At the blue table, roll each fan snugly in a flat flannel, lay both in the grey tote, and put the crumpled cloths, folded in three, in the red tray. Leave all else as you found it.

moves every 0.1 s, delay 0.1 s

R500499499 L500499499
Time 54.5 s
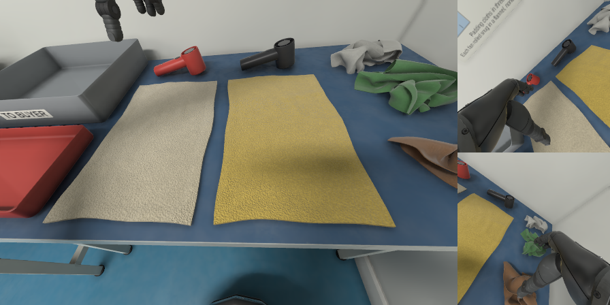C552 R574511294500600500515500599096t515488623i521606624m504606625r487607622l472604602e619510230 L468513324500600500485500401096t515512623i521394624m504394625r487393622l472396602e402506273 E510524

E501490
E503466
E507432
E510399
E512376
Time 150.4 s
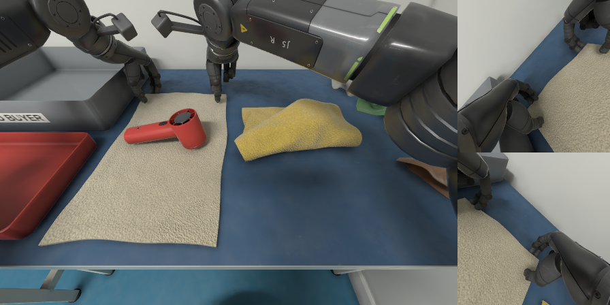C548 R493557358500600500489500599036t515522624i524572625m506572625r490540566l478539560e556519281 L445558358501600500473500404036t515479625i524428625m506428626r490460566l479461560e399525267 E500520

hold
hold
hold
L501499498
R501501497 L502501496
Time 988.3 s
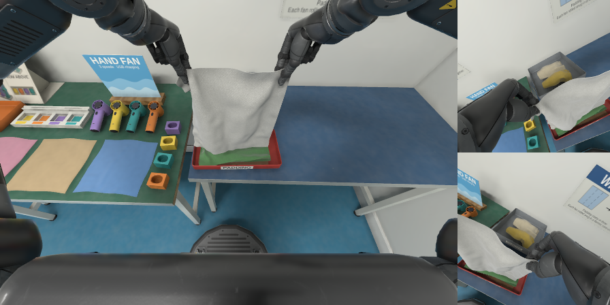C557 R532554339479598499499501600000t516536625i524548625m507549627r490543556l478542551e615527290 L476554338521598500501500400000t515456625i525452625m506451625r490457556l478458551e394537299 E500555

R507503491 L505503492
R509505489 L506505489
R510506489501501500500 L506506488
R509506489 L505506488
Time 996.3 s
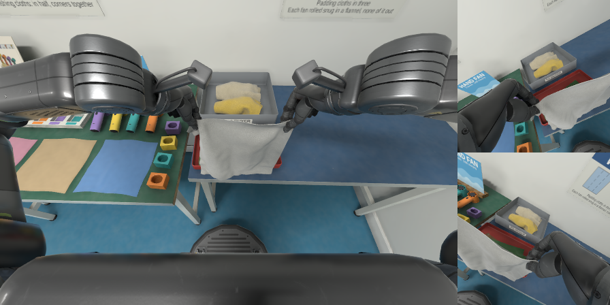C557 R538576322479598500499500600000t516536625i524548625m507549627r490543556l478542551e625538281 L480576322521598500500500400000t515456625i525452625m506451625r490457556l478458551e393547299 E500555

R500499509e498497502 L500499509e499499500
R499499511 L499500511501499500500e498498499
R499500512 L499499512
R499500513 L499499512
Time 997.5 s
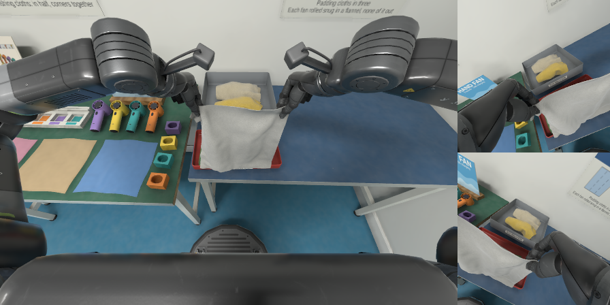C557 R538577335479598500499500600000t516536626i524548625m507549627r490543556l478542551e623539284 L480577335521598500501500400000t515456625i525452625m506451625r490457556l478458551e393548299 E500555

R500501512 L500501512
R500502512 L500502512
R500503512 L500502512
R499503512 L499503512
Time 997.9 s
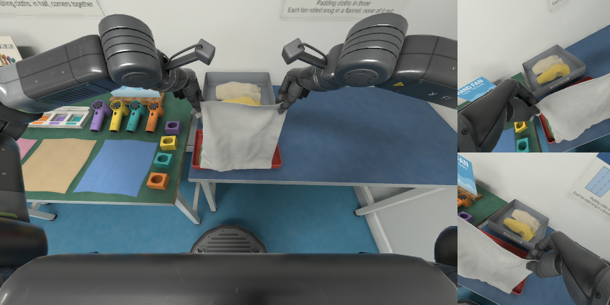C557 R538577340479598500499500600000t516536626i524548625m507549627r490543556l478542551e622540286 L480577340521598500501500400000t515456625i525452625m506451625r490457556l478458551e394549300 E500555

R499503511 L499503512
R499502511 L499503511
R500503511 L500503511
R500503511 L500503511
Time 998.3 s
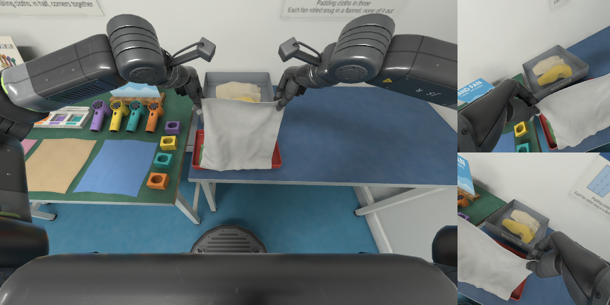C557 R538579345479598500499500600000t516536626i524548625m507549627r490543556l478542551e620541288 L480579345521598500501500400000t515456625i525452625m506451625r490457556l478458551e395550300 E500555

R500502509 L500502509
R500501506 L500501506
R500500503 L499500503
hold
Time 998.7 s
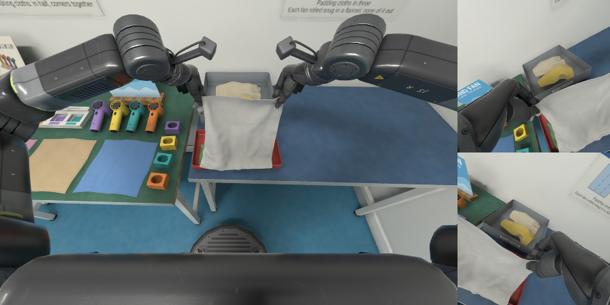C557 R538580349479598500499500600000t516536626i524548625m507549627r490543556l478542551e619541289 L480580349521598500501500400000t515456625i525452625m506451625r490457556l478458551e396551301 E500555

L499499499
hold
hold
hold
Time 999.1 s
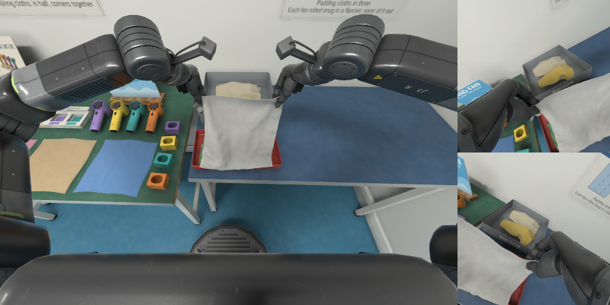C557 R538581349479598500499500600000t516536626i524548625m507549627r490543556l478542551e619542289 L480580349521598501501500400000t515456625i525452625m506451625r490457556l478458551e395552301 E500555

hold
hold
hold
hold
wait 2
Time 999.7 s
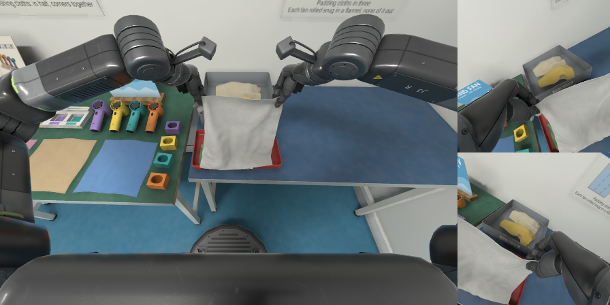C557 R538581349479598500499500600000t516536626i524548625m507549627r490543556l478542551e619542289 L480580349521598501501500400000t515456625i525452625m506451625r490457556l478458551e395552301 E500555

hold
hold
hold
hold
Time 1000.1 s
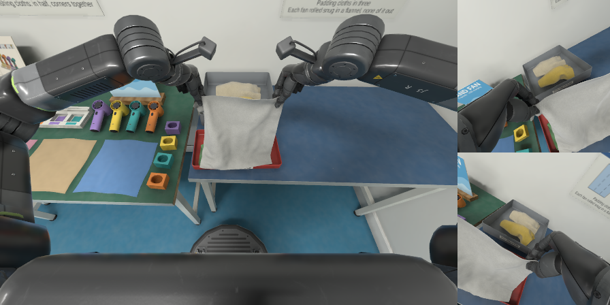C557 R538581349479598500499500600000t516536626i524548625m507549627r490543556l478542551e619542289 L480580349521598501501500400000t515456625i525452625m506451625r490457556l478458551e395552301 E500555

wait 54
R499498501 L500498501
R499497503 L500497503
R499496506 L500497506
R499496508 L500496508500501500500
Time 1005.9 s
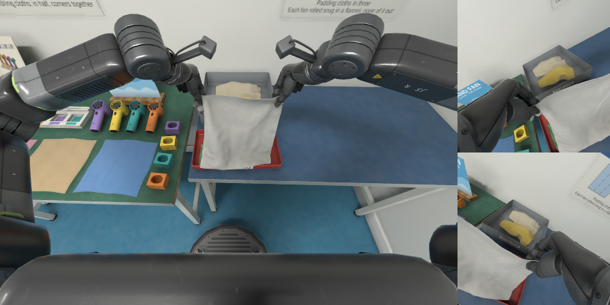C557 R538580350479598500499500600000t516536626i524548625m507549627r490543556l478542551e619541290 L480580350521598501501500400000t515456625i525452625m506451625r490457556l478458551e396551301 E500555

R500496509e497495503 L500496509
R500497509500501500500 L500497509
R500497510 L500498509
R499498510 L500498509
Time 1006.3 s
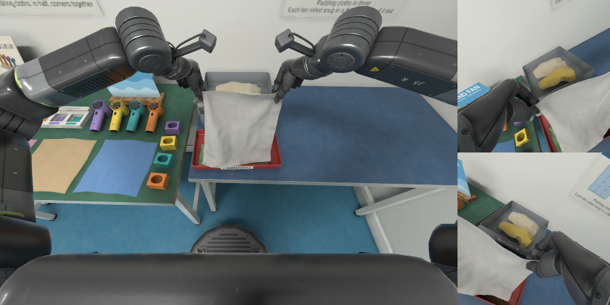C557 R538579353479598500500500600000t516536626i524548625m507549627r490543556l478542551e617540291 L480579353521598500500500400000t515456625i525452625m506451625r490457556l478458551e397551302 E500555

R499499510 L500498510e502498502
R500499509 L500499510e503497502
R500499509 L499499510
R500498509 L500499509
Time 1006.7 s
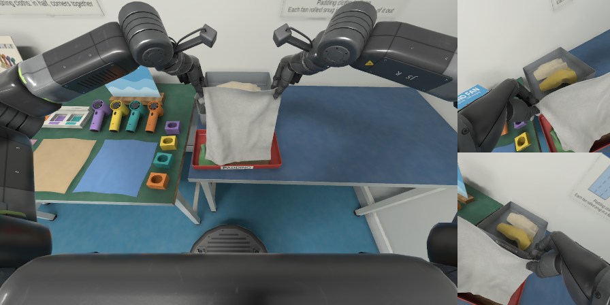C557 R537579358479598500500500600000t516536626i524548625m507549627r490543556l478542551e616540293 L480579357521598500500500400000t515456625i525452625m506451625r490457556l478458551e398550303 E500555

R500500508 L500500508
R499499506 L500499506
hold
hold
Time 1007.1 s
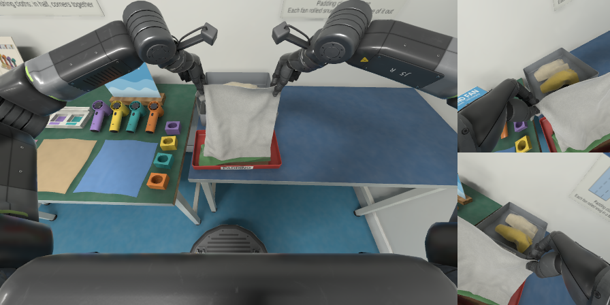C557 R538579361479598500500500600000t516536626i524548625m507549627r490543556l478542551e614540294 L480579361521598500500500400000t515456625i525452625m506451625r490457556l478458551e399551304 E500555

hold
hold
hold
hold
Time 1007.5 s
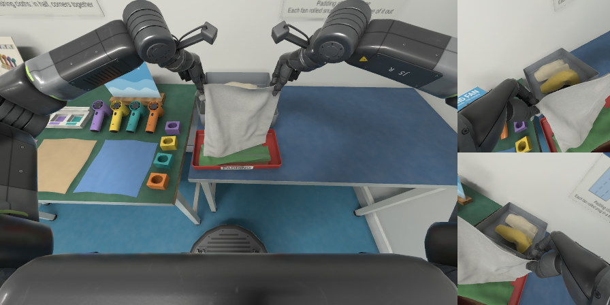C557 R537579361479598500500500600000t516536626i524548625m507549627r490543556l478542551e614540294 L480579361521598500500500400000t515456625i525452625m506451625r490457556l478458551e399551304 E500555

hold
R500499499 L500499498
hold
hold
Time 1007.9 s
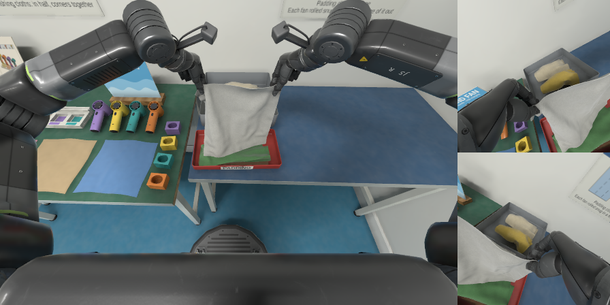C557 R537579361479598500500500600000t516536626i524548625m507549627r490543556l478542551e614540294 L480579361521598500500500400000t515456625i525452625m506451625r490457556l478458551e399551304 E500555

L499499499
hold
hold
hold
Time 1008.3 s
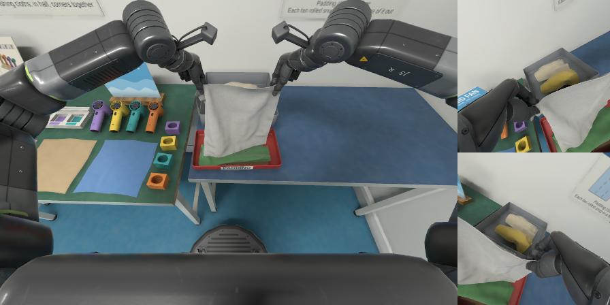C557 R537579361479598500500500600000t516536626i524548625m507549627r490543556l478542551e614540294 L480579361521598500500500400000t515456625i525452625m506451625r490457556l478458551e399551304 E500555

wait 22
R500495498 L500494498
R500491497 L500489498
R500484495 L500483497
R500481493 L499480495499499500500
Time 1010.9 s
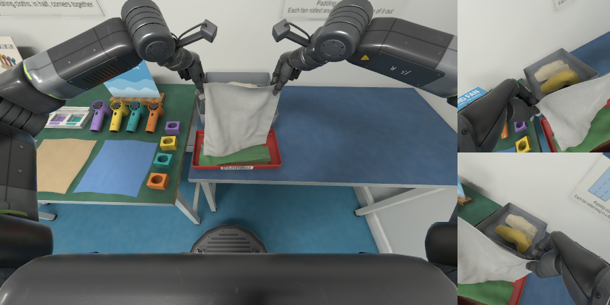C557 R538578361479598500500500600000t516536626i524548625m507549627r490543556l478542551e614540294 L480578361521598500500500400000t515456625i525452625m506451625r490457556l478458551e399550304 E500555

R500480492501499500500 L499478494
R499482491 L499479493
R500485490 L499483492
R500487490 L499486491
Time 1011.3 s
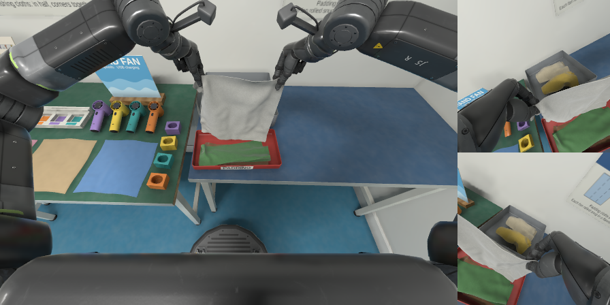C557 R538571359479598500499499600000t516536626i524548625m507549627r490543556l478542551e615537293 L480570359521598500501499400000t515456625i525452625m506451625r490457556l478458551e400547304 E500555

R500491489 L499490491
R499493488 L500493490
R500495486 L500495488
R500495484 L500495485
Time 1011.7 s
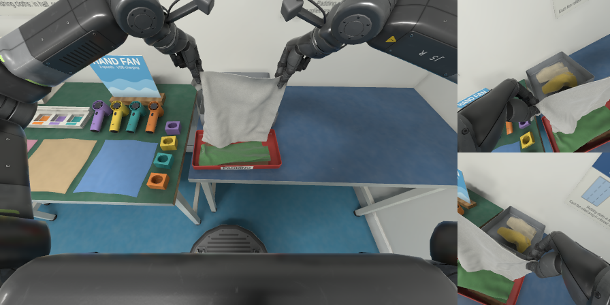C557 R538568355479598500499499600000t516536626i524548625m507549627r490543556l478542551e616536291 L480566356521598500501499400000t515456625i525452625m506451625r490457556l478458551e399545304 E500555

R500496482 L499496483e495494496
R499496481 L500496482
R499497480 L500497480
R500497480 L500496479
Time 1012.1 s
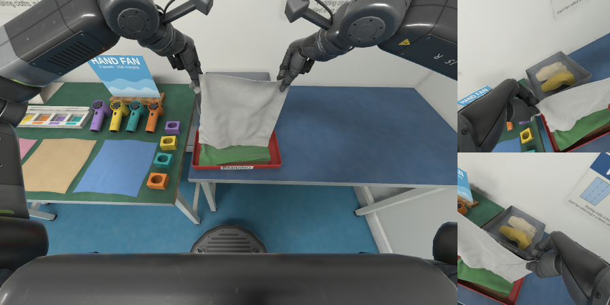C557 R538566349479598501499499600000t516536626i524548625m507549627r490543556l478542551e618535289 L480565350521598500501500400000t515456625i525452625m506451625r490457556l478458551e398543302 E500555

R500497479 L499497479
R500497479 L499497478
R499497478 L500498478
R499498478e505495492 L500498478
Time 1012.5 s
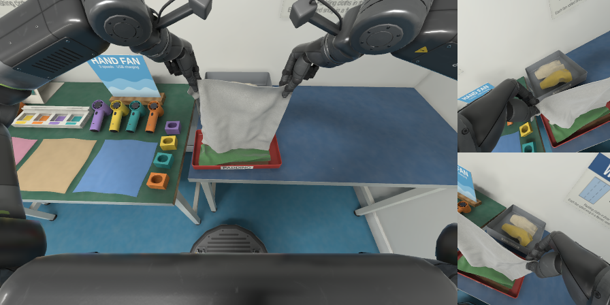C557 R538565341479598501499499600000t516536626i524548625m507549627r490543556l478542551e620535286 L480564343521598500501500400000t515456625i525452625m506451625r490457556l478458551e396542301 E500555

R500499479 L500498478
R500499480 L500498478
R500499480 L500499479
R499500479 L500500480
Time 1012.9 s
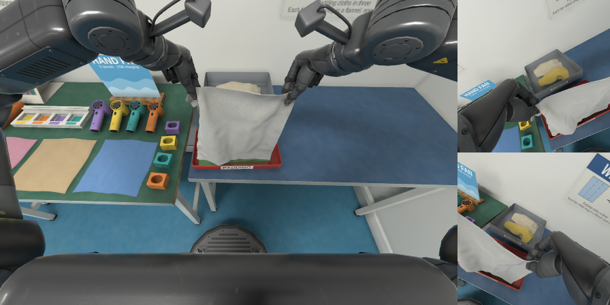C557 R538565333479598501500499600000t516536626i524548625m507549627r490543556l478542551e622534284 L480563335521598500501500400000t515456625i525452625m506451625r490457556l478458551e395541300 E500555

R500502479 L499502479
R500504478 L499504478
R500505480 L500506480
R499507484 L500507484
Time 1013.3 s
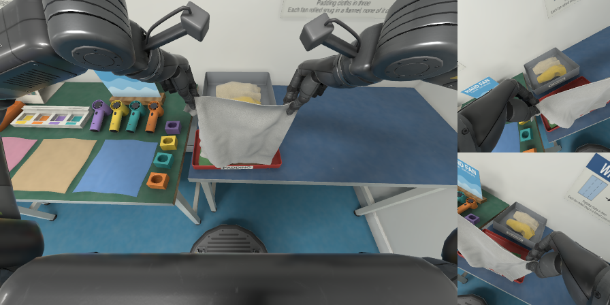C557 R538566326479598501500499600000t516536626i524548625m507549627r490543556l478542551e624534281 L480565327521598500501500400000t515456625i525452625m506451625r490457556l478458551e394541299 E500555

R499509490 L500509490
R499511494 L499511494
R500514497 L499515497
R500517499 L499517498e495508498
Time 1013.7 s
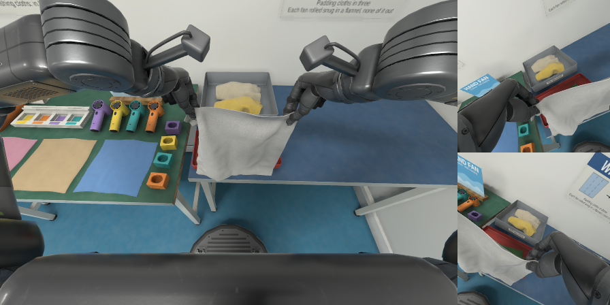C557 R538570321479598501499499600000t516536626i524548625m507549627r490543556l478542551e625535280 L480568322521598500501500400000t515456625i525452625m506451625r490457556l478458551e393542299 E500555

R500516499 L500516499e496505498
R500513499 L500512499e498505499
L500507499
hold
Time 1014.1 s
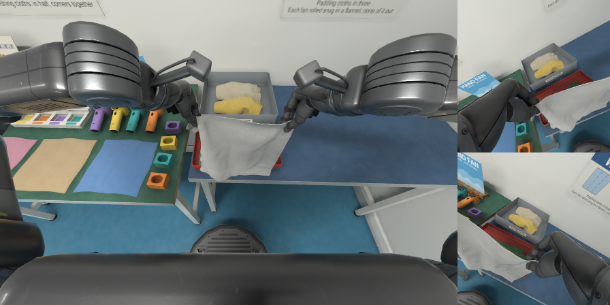C557 R538576321479598500499499600000t516536626i524548625m507549627r490543556l478542551e626538280 L480574322521598500501499400000t515456625i525452625m506451625r490457556l478458551e392545299 E500555

R499500499
hold
hold
hold
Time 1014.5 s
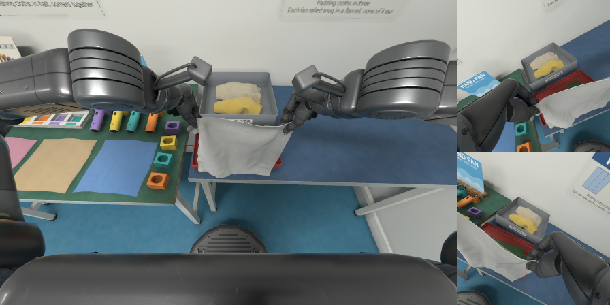C557 R538577321479598500499499600000t516536626i524548625m507549627r490543556l478542551e626538280 L480575322521598500501499400000t515456625i525452625m506451625r490457556l478458551e392546299 E500555

hold
R500499502 L500499502
R500499505 L500499505
R500499509 L499500509
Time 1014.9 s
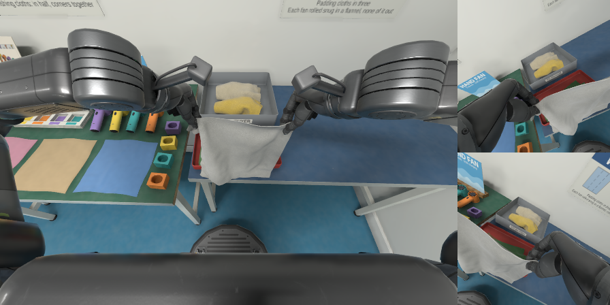C557 R538577321479598500499499600000t516536626i524548625m507549627r490543556l478542551e626538280 L480575322521598500501500400000t515456625i525452625m506451625r490457556l478458551e393546299 E500555

R499500512499500500500 L499500511
R499500513 L499500513
R499500513 L500500513501500499500
R500500513 L500500513
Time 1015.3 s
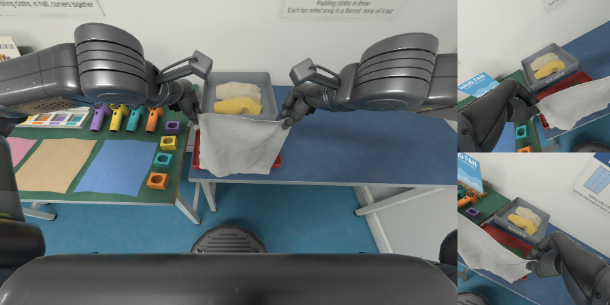C557 R538577325479598499499500600000t516536626i524548625m507549627r490543556l478542551e625539282 L480575326521598499501499400000t515456625i525452625m506451625r490457556l478458551e393546299 E500555

R500501513 L499501513
R500501513 L499501513
R499501512 L499501513
R499500512e496497504 L500501512
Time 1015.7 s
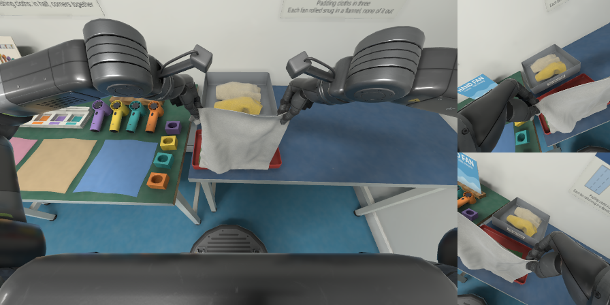C557 R538578330479598499499501600000t516536626i524548625m507549627r490543556l478542551e624540283 L480576332521598500500500400000t515456625i525452625m506451625r490457556l478458551e392548299 E500555

R499501512 L500501512
R500501512 L500501512
R500502512 L499502512
R500502512 L500502512
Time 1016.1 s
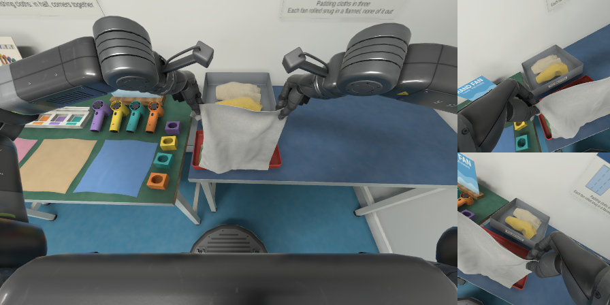C557 R538579336479598499499501600000t516536626i524548625m507549627r490543556l478542551e623539285 L480577337521598500500500400000t515456625i525452625m506451625r490457556l478458551e393549299 E500555

R500502512 L500502512
R499503512 L500502512
R499503512 L499503512
R500504511 L499504511
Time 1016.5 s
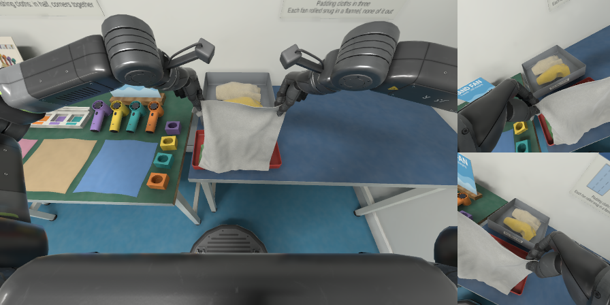C557 R538580341479598499499501600000t516536626i524548625m507549627r490543556l478542551e621540286 L480578342521598500500500400000t515456625i525452625m506451625r490457556l478458551e394550300 E500555

R500504511 L499504511
R500504511 L500504511
R499504511 L500504511
R500504511 L500505511
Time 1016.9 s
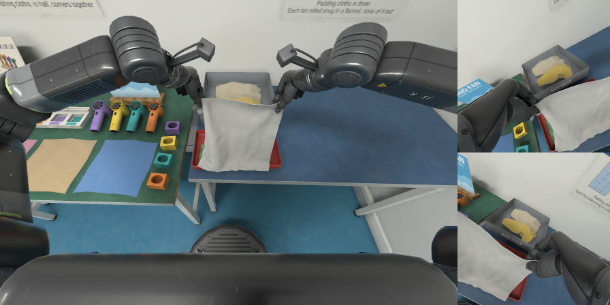C557 R538582345479598499499501600000t516536626i524548625m507549627r490543556l478542551e620541288 L480580347521598500500500400000t515456625i525452625m506451625r490457556l478458551e395551301 E500555

R500504511 L500504511e502499502
R500504511 L499504511
R500504512 L499503512
R499503512 L499503512
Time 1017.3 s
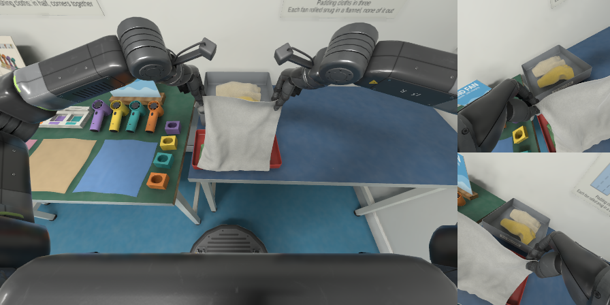C557 R538583350479598499499501600000t516536626i524548625m507549627r490543556l478542551e619542290 L480582351521598500500500400000t515456625i525452625m506451625r490457556l478458551e396551301 E500555

R499502512 L500503512
R499502511 L500502512
R500502511 L500502511
R500502509 L500501509
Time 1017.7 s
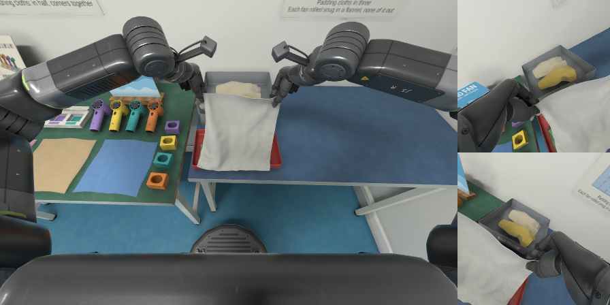C557 R537585355479598499499501600000t516536626i524548625m507549627r490543556l478542551e617543292 L480583356521598500500500400000t515456625i525452625m506451625r490457556l478458551e397552302 E500555

R500501507 L500501507
hold
hold
hold
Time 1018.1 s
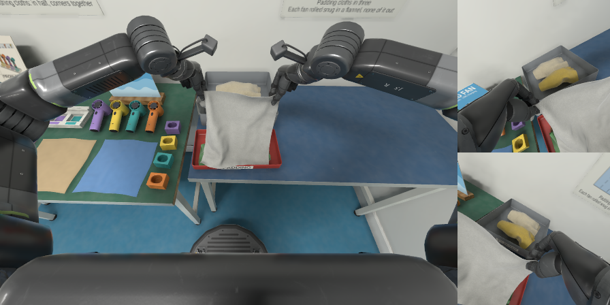C557 R538586358479598499499501600000t516536626i524548625m507549627r490543556l478542551e616544293 L480584359521598500500500400000t515456625i525452625m506451625r490457556l478458551e398553303 E500555

hold
hold
hold
hold
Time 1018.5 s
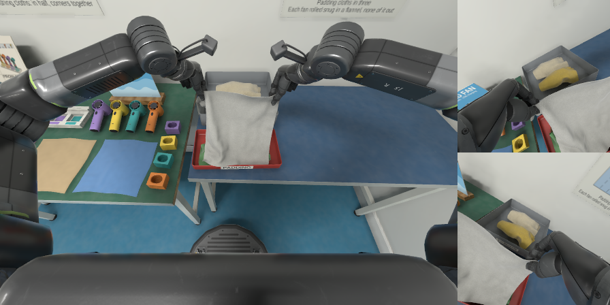C557 R537586358479598499499500600000t516536626i524548625m507549627r490543556l478542551e616544293 L480584359521598500500500400000t515456625i525452625m506451625r490457556l478458551e398553303 E500555

hold
hold
hold
hold
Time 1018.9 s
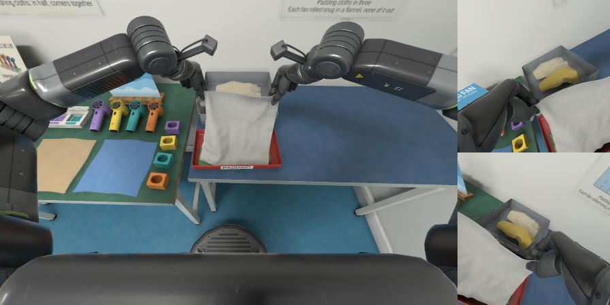C557 R538586358479598499499500600000t516536626i524548625m507549627r490543556l478542551e616544293 L480584359521598500500500400000t515456625i525452625m506451625r490457556l478458551e398553303 E500555

hold
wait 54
R500499502e497496502 L499499501
R500499505 L499500504500500501500
R500499509 L499501507
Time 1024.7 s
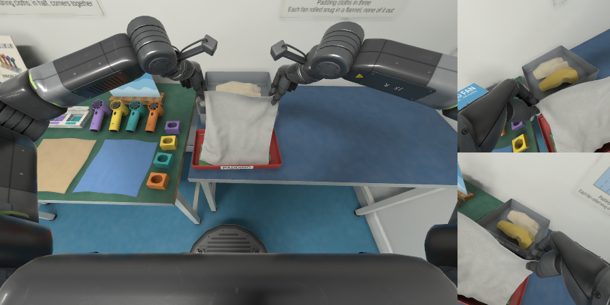C557 R538586358479598499499500600000t516536626i524548625m507549627r490543556l478542551e616543293 L480584359521598500500500400000t515456625i525452625m506451625r490457556l478458551e398553303 E500555

R500500510 L500502508
R500500511 L500502509
R499499510501501500500 L500503508
R499501508 L499504507
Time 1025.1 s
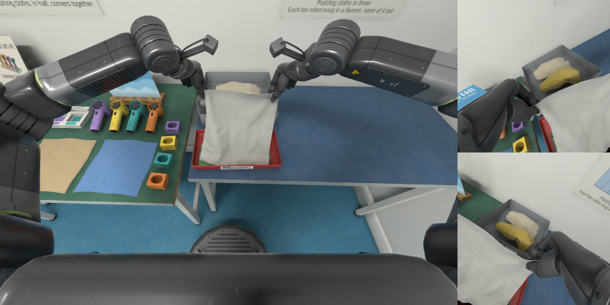C557 R538586362479598499499501600000t516536626i524548625m507549627r490543556l478542551e615543294 L480585363520598500500500400000t515456625i525452625m506451625r490457556l478458551e399553304 E500555

R500503508 L499506507
R500507507 L499507507
R500509507 L500509507
R500511506 L500510507
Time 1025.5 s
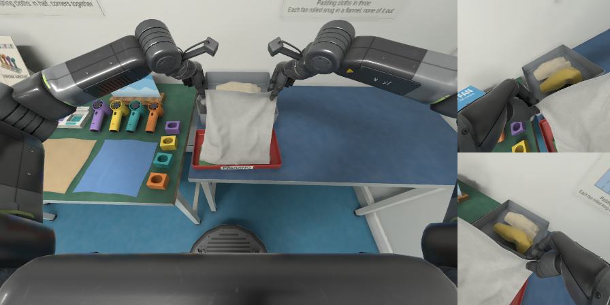C557 R538588366479598500500500600000t516536626i524548625m507549627r490543556l478542551e613544296 L480588366521598500500500400000t515456625i525452625m506451625r490457556l478458551e400554304 E500555

R500511506 L500510506
R500510506 L499510506
R500510506 L500509506
R499510506 L500509506
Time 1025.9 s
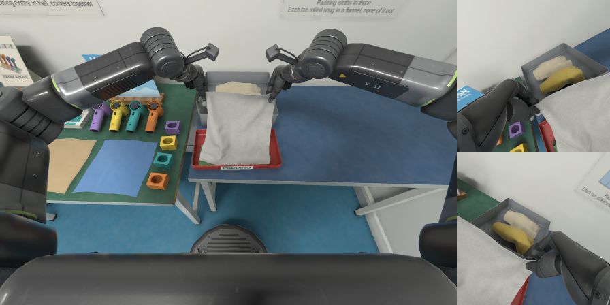C557 R538592369479598500500500600000t516536626i524548625m507549627r490543556l478542551e612546297 L480592369521598500500500400000t515456625i525452625m506451625r490457556l478458551e401557305 E500555

R499509506 L500509506
R500509506 L499510506
R500509506 L499509506
R500510506 L499509506
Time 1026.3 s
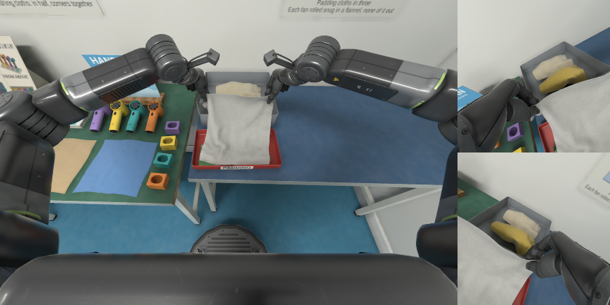C557 R538596371479598500500500600000t516536626i524548625m507549627r490543556l478542551e611548298 L480596372520598500500500400000t515456625i525452625m506451625r490457556l478458551e402559305 E500555

R499509505 L500509505
R500507504 L500508504
R500504503 L500505503e502499501
R500502501
